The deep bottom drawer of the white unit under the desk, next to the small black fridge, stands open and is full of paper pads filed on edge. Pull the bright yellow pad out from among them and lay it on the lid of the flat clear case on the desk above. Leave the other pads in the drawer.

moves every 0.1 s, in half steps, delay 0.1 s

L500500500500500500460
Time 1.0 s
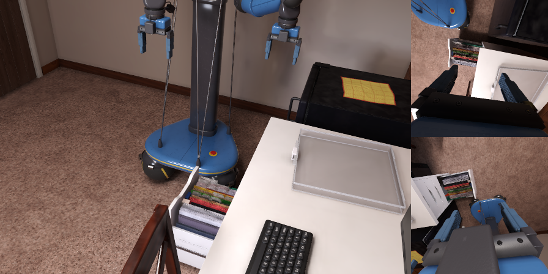C535 R463624550500600500407500538094e453574629 L579632567500600500593500462094e550596638

R488500499500502500500 L492506499500506500460
R466498498500506500500 L480516501500512500460
R444498496500512500500 L466528502500522500500
R426500495500516500500 L452538501500530500500
R418500498500516500500 L444544502500534500460
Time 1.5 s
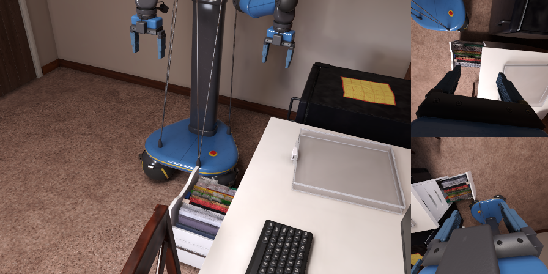C535 R452624549500600500411500545094e448574628 L572639567500600501585500448067e548597641

R416500500500516500500 L444546500498536500460
R426500503500516500500 L444548500498538500461
R442498502500512500500 L444548500500538502500
R466498502500508500500 L444548502500536502500
R486500501 L444548502500536500500
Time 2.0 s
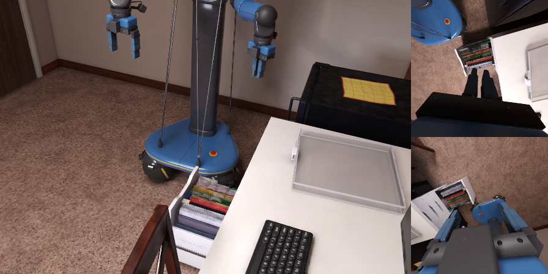C535 R434624549501600500417500556094e440574628 L556652567500600500562500421014e546597646

L442548500500538500500
L442548500500538502500
L444546500500536502500
L444546500498536500500
L442548500498538500500
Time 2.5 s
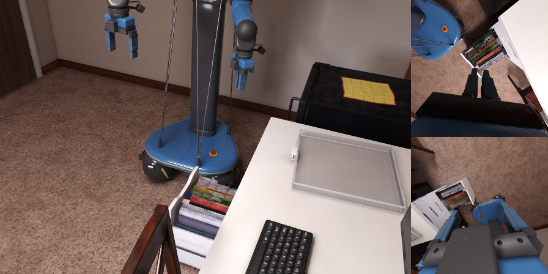C535 R434624549500600500417500556094e440574628 L540666567500600500530500405014e545597646

L442548500500538502500
L444546500500536502500
L444548502500536500500
L442548500500538500500
L442546500500538502500
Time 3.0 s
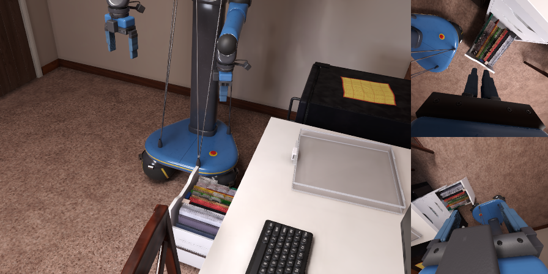C535 R434624549500600500417500556094e440574628 L524679567501600500494500400014e543597641

L444546500500536502500
L446544500500534502500
L454538501498530500500
L464530501498524500500
L478516500500514502500
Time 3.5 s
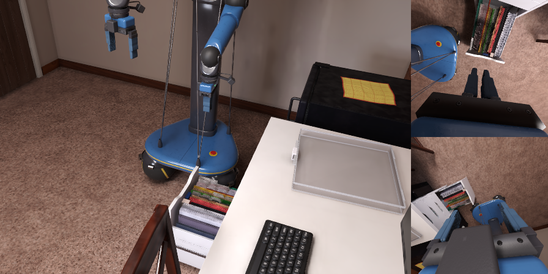C535 R434624549500600500417500556094e440574628 L511691567501600500464500407014e539595633

L492504499
hold
L502500502500500500500
hold
R500500500 L500502500
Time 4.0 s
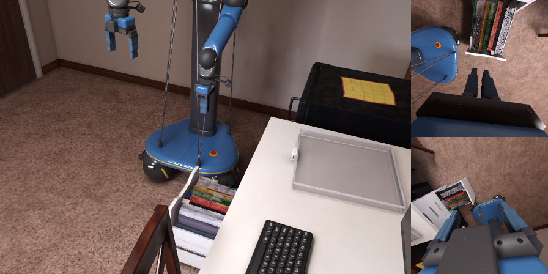C535 R434624549500600500417500556094e440574628 L510692567500600500462500407014e538595632

R500506500e502508500 L500506500e500506500
R500514500e502516502 L500512500e500514500
R500520502e502522502 L500520500e500522502
R500524500e502528500 L500526500e500528500
R500532500e500534500 L500532500e500534502
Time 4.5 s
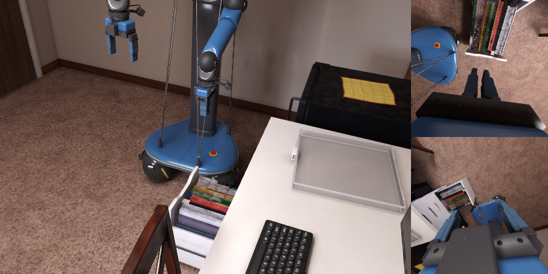C535 R434629549500600500417500556094e440579629 L510696567500600500462500407014e538600632

R500538500e502538500 L500536500e500538500
R500544500e502540502 L500542500e498540498
R500548500e502542502 L500548500e498540496
R500548500e502542502 L500548500e498540496
R500544500e502542502 L500544500e498540498
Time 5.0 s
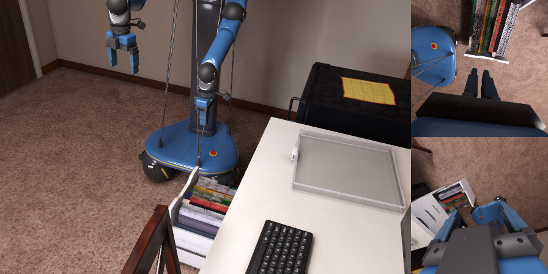C535 R434642549500600500417500556094e440590629 L510709567500600500462500407014e538611631

R500540500e502542500 L500540500e500540500
R502538502e502542500 L500538500e500540502
R502538502e502542502 L500538502e500540500
R500540500e500540500 L500540502e500540500
R500538500e500540500 L500538500e500540500
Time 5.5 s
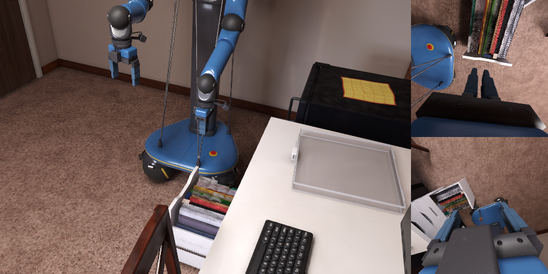C535 R434653549500600500417500556094e440601629 L510720567500600500462500407014e538622631

R500538500e500540500 L500540500e500540500
R500538500e500540500 L500538500e500540500
R500540500e500540500 L500540500e500540500
R500540500e500542500 L500540500e500540500
R500538500e500542500 L500538500e500542500
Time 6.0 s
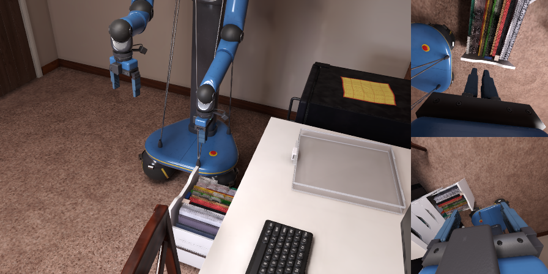C535 R434664549500600500417500556094e440612629 L510732567500600500462500407014e538633631

R500540500e500542500 L500540500e500542500
R500540500e500542502 L500540500e500542500
R500542502e500542502 L500542500e500540500
R500540502e500542502 L500540500e500540500
R500538500e500540500 L500538500e500540500
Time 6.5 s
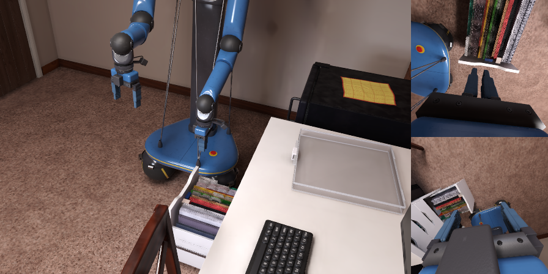C535 R434676549500600500417500556094e440624629 L510743567500600500462500407014e538645631

R500538500e500540500 L500538500e500540502
R500540500e500540500 L500540502e500540500
R500540500e500540500 L500540500e500540500
R500540500e500542500 L500542500e500540500
R500538500e500542500 L500538500e500542500
